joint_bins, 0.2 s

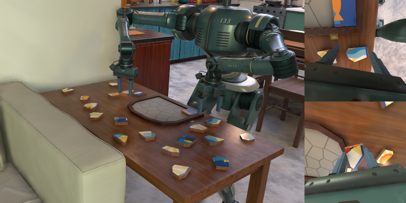R joints 95 58 -116 111 -95 69 36, 412 -267 67, 0 0 -100, 32 -95 0, 46. L joints 80 42 -107 136 67 -78 -14, 268 124 56, 0 -2 -100, -93 38 0, 84. Torso joints 319. Base. Camera 1445 884 605, -68 -64 -35, -70 72 5

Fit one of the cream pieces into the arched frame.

125 111 132 131 127 128 83 94 123 140 129 132 123 126 158 196 128 128 128 128
